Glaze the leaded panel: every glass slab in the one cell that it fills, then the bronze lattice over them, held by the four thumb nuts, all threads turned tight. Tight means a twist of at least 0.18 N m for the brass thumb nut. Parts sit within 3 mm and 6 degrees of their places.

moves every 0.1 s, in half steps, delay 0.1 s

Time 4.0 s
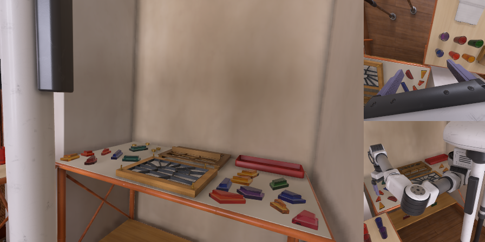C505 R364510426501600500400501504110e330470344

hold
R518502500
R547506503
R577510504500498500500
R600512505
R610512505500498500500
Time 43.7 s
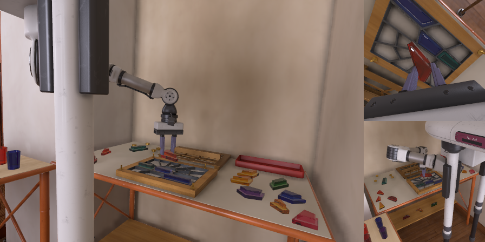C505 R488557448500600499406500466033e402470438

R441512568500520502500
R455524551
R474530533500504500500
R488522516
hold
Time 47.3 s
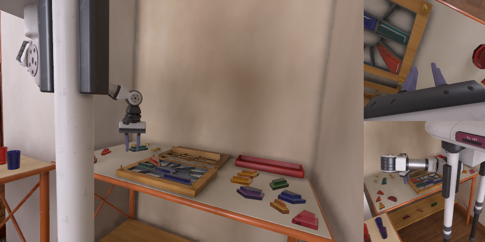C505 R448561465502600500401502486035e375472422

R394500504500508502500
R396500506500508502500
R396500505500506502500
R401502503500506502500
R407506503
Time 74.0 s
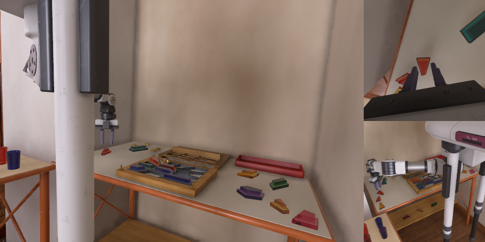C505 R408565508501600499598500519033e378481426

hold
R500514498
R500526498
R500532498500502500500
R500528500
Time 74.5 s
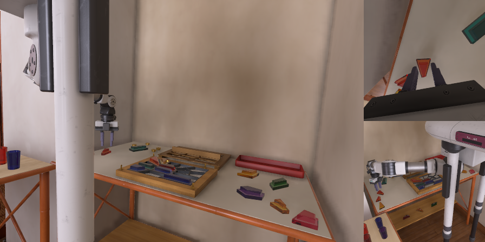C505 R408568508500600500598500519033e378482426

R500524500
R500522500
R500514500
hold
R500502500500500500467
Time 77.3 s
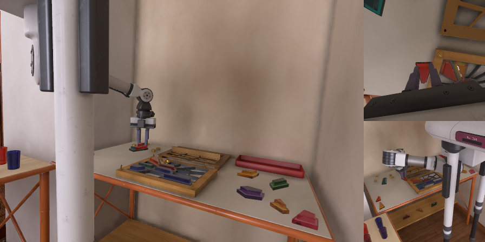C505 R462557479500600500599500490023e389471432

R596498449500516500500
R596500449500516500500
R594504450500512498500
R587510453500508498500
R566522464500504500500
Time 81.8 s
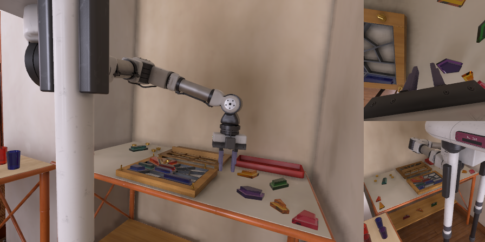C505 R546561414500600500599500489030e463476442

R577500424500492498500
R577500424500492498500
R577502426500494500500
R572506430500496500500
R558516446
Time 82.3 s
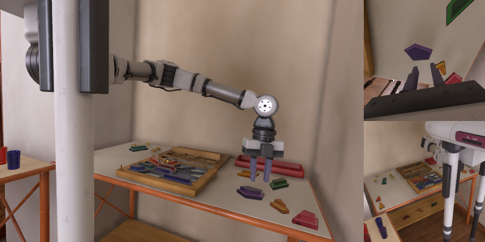C505 R567561394500600500600500495030e487479431

R540524462
R519518482
R505506495
hold
R500500500
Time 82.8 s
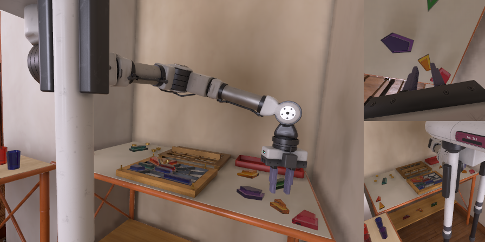C505 R576565385500600500600500496030e496482423

R502502500
R502514500
R501526502
R500530502500498500500
R500528502
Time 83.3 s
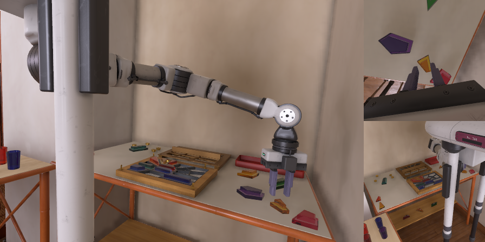C505 R576567385500600500600500496030e497484423

R500526500
R500524500
R500514500
hold
R500500500
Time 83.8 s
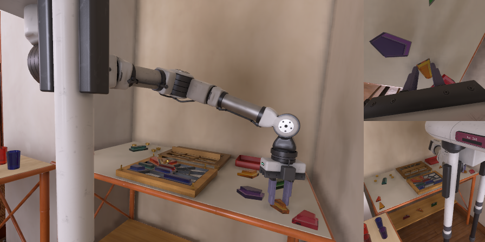C505 R576574386500600500600500497030e497487423

R500500500500500500470
hold
hold
hold
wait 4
R500476500
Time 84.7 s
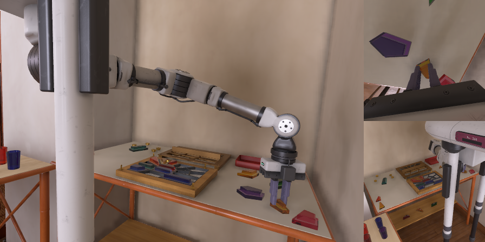C505 R576574386500600500600500497019e497487423

R498448501500502500500
R488428509500510500500
R473428520500524500500
R451446536500544500500
R430470552500564502500e426482553
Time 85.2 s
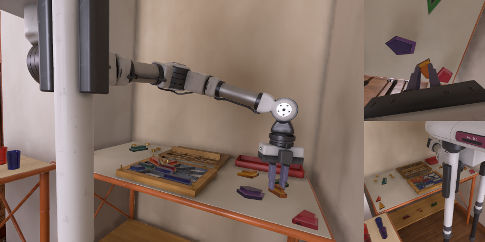C505 R573561388500600500599500489019e493480426

R418488559500576502500e417494555
R416498562500580500500
R416500562500580500500
R416500562501582502500
R416500560501582502500
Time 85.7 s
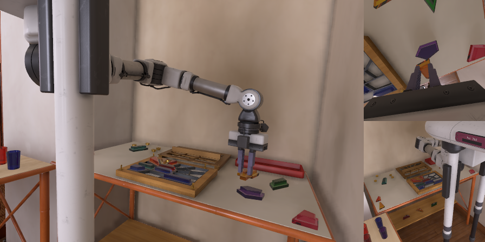C505 R553557402501600500571499430019e471476439

R416500562500582502500
R416500562500580500500
R416500562500580500500
R416500560500582502500
R418502561500580502500
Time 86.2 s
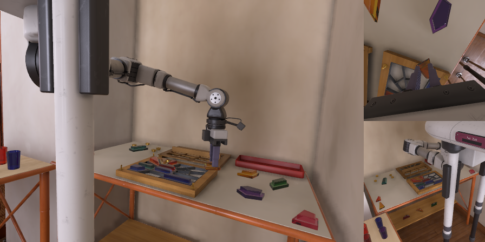C505 R530557419501600500505500400019e446475445

R421506558500566500500
R426512553500548500500
R445524541501526502500
R465532525501510502500
R485522511
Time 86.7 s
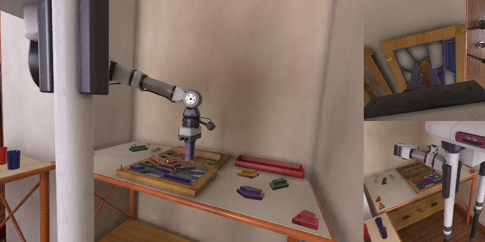C505 R511559433501600499456500410019e424475445

R495508503
hold
hold
R502512500
R500524500
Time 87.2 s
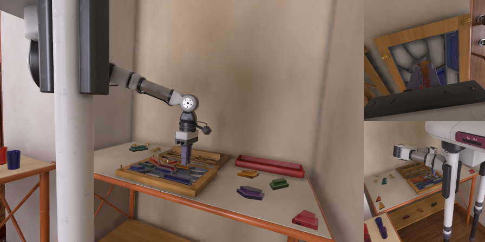C505 R509562434500600500455500411019e423476445

R500528500
R500524500
R500522500
R500522498
hold
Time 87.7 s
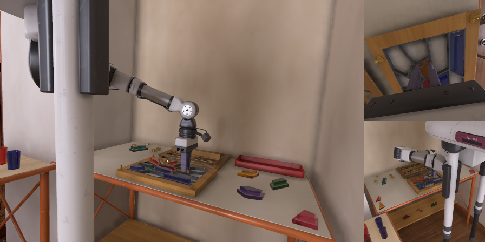C505 R509569434500600500455500411019e424479446

R500504500
hold
hold
R500502500500500500510
R500502500500500500508
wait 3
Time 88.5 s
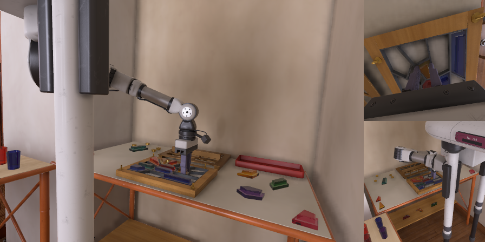C505 R509570434500600500455500411027e424480446

hold
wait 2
R503474497
R510452492
R538450478500502500500
R567466460500504500523
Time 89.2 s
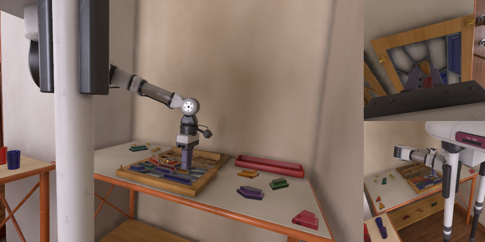C505 R511564433500600500455500411027e424478445

R586482448500506500500
R591494445500508500500
R592498441500508500500
R594500442500508500500
R594500442500508498500
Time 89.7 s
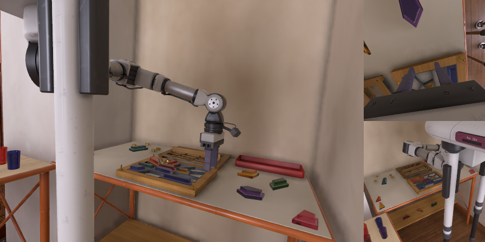C505 R533561419500600500449500414050e447478446

R593500444500508498500
R589502445500508500500
R584506448500506500500
R565516460
R545524474500502498500
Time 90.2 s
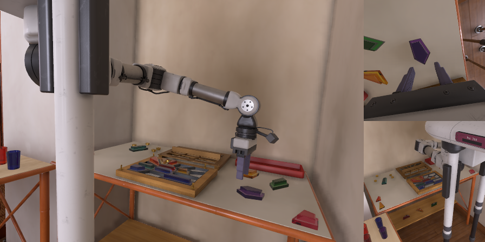C505 R557562405500600500444500417050e473481439

R522518487
hold
R500500500
hold
R500502502
R500514502500502500500
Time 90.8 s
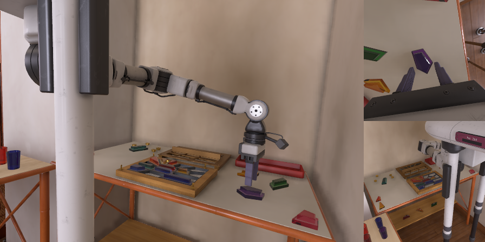C505 R561565402500600500443500418050e479484436

R500526502
R500530502500502500500
R500528502
R500526500
R502524500
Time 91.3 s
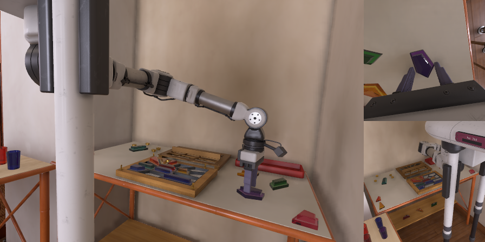C505 R561571403500600500442500418050e479487436

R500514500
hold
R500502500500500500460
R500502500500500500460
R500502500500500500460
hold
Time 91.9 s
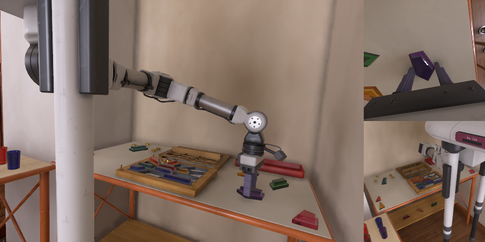C505 R561573403500600500442500418050e480488435

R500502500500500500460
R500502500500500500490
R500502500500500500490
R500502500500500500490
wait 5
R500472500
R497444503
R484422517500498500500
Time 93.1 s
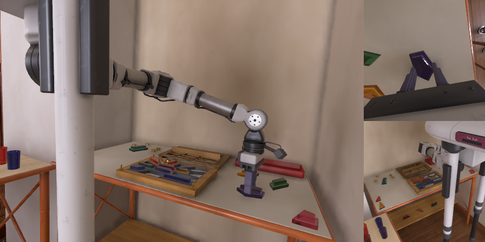C505 R561570403500600500442500418039e480487435

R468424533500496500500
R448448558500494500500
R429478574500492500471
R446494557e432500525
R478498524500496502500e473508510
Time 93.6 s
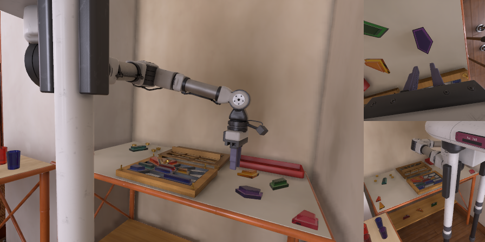C505 R548557416501600500446501416028e465478441

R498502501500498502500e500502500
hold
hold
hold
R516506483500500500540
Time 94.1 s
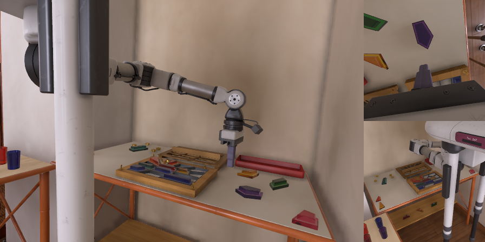C505 R547557417500600500447500415000e462478442

R535512465500500500540
R549520448500498500540
R552524444500498500540
R543530455500498500540
R530532470500500500533
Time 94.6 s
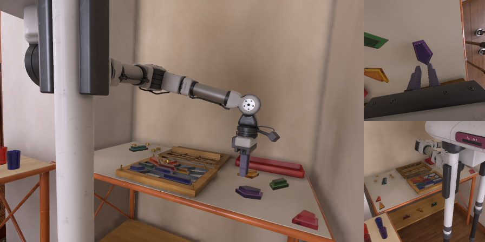C505 R557561406500600500448500415025e473481439

R514522485
hold
R500500500
hold
R500502500
R500514502
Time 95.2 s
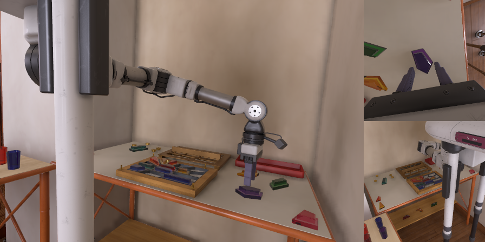C505 R560565403500600500448500415050e478484436

R500526502500498500500
R500530500
R498528500
R498526500
R500522500
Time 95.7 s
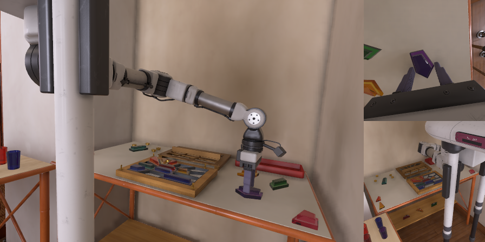C505 R560572403500600500449500414050e479487436

R502512500
R500504500
hold
R500502500500500500460
R500502500500500500460
R500502500500500500460
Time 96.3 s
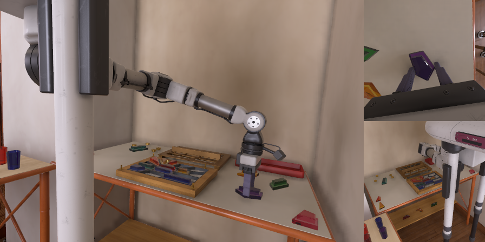C505 R560574403500600500449500414050e479489436

R500502500500500500460
R498502500500500500490
R498502500500500500490
R498502500500500500490
hold
hold
R500502500
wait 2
R500474500
R495444503
R484422517
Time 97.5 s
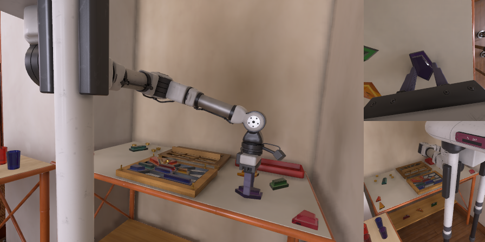C505 R560572403500600500449499414039e479488436

R469424534500498500500
R450446556500496500500
R432474572500496500500
R422492580500496500500
R421498582500496502500
